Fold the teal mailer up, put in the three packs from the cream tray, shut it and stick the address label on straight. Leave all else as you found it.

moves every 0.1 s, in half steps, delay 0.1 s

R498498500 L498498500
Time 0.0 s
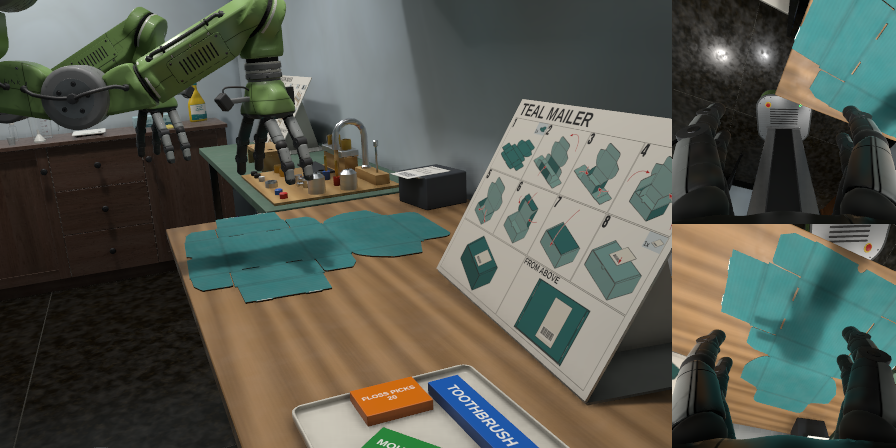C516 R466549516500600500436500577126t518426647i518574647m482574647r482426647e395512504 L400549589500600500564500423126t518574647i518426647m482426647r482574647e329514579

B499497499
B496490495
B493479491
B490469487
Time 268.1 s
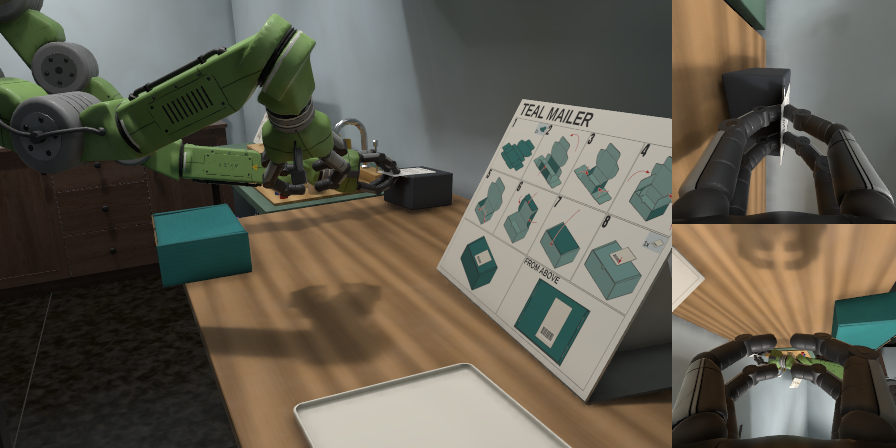C516 R484548482506573568400509500013t519486630i518514630m482514630r482486630e406520457 L522571600589518543516402508000t518505645i518495644m482495645r482505646e393537563

L510504507
L513504509
L511504509
L513504511500500500500
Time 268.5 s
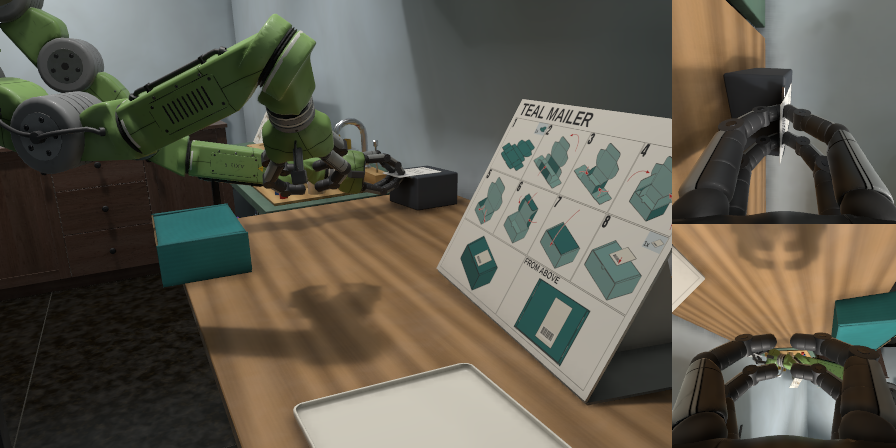C516 R484548482507573568400509500013t519486630i518514630m482514630r482486630e406520457 L525571601589518542516402508000t518504645i518495645m482495645r482504646e398533564

L511504511
L506504508
L500504506
L498504504
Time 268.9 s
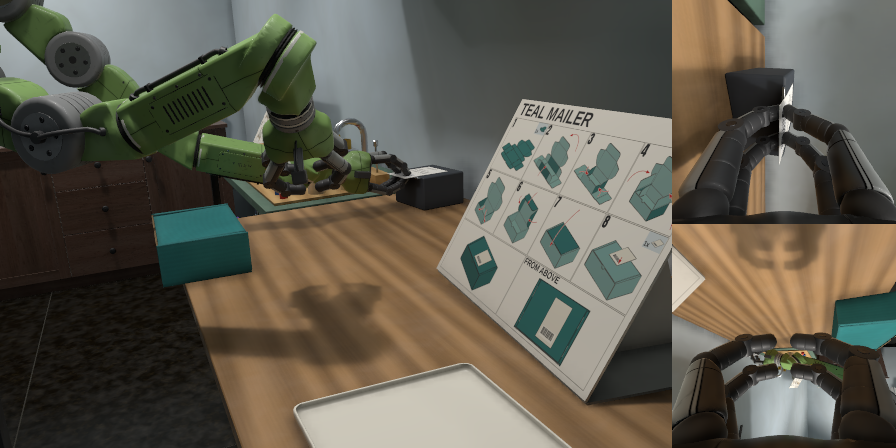C516 R484548482507573568400509500013t519486630i518514630m482514630r482486630e406520457 L528573603589518542516402508000t518504645i518495645m482495645r482504646e402530565

L496504502
hold
hold
L494506502498500506500t500483491i500525485m500526485r500473483
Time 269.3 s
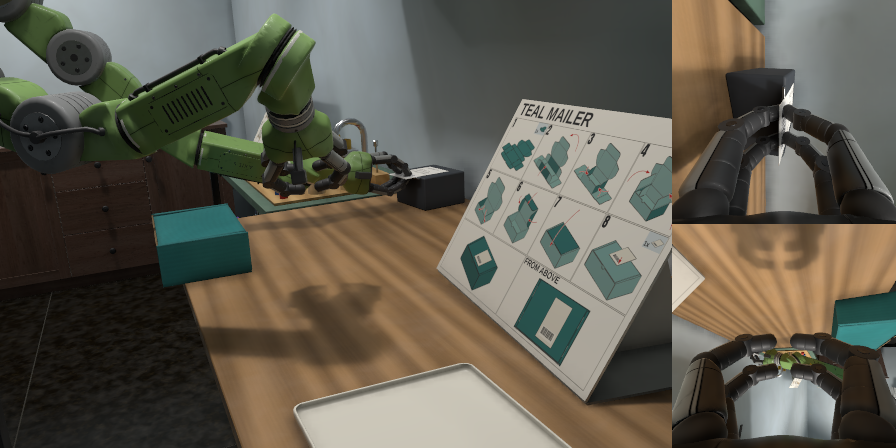C516 R483548482507573568400509500013t519486630i518514630m482514630r482486630e406520457 L528573603589518542516402508000t518504645i518495645m482495645r482504646e403529565

L494504502t500494497i500509496m500509496r500490495
L492502500t500501500i500499500m500499500r500501500
L492502500t500501500i500499500m500499500
L492502500t500502500i500499500m500498500r500502500
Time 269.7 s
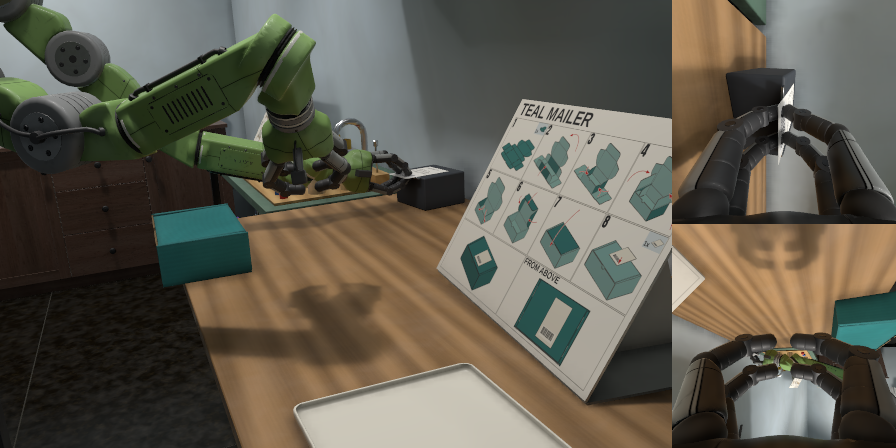C516 R484548482506573568400509500013t519486630i518514630m482514630r482486630e406520457 L528572603589520542518402509000t518505645i518493645m482493645r482505646e402530565

L490500499t500503500i500498500m500498500r500503500
L488500499t500506500i500495500m500495500r500508500
L488504499t500511501i500490500m500490500r500512500
L484506497t500510501i500489500m500489500r500511500
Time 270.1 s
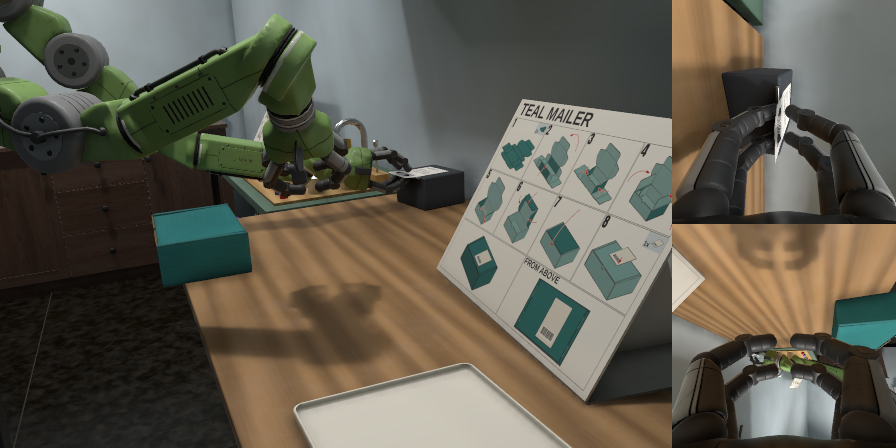C516 R484548482506573568400509500013t519486630i518514630m482514630r482486630e406520457 L528571603589520542518402509006t518510645i518488646m482488646r482510646e401531565

L480506495i500492501m500489500
L478510493i500498501m500492500
L475514491t500501500m500494499
Lt500501500
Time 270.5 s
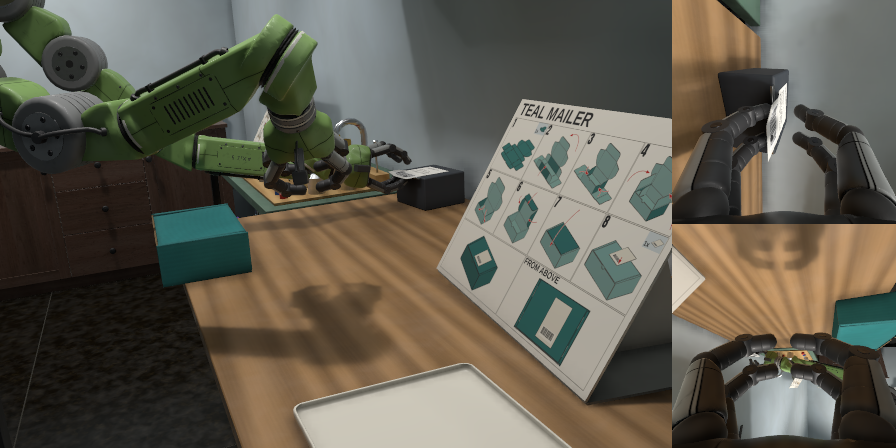C516 R484548482506573568400509500013t519486630i518514630m482514630r482486630e406520457 L527569603589519542517402509022t518518646i518480646m482478647r482519646e399533564

Li500501500
Lm500498499
hold
Lm500499499
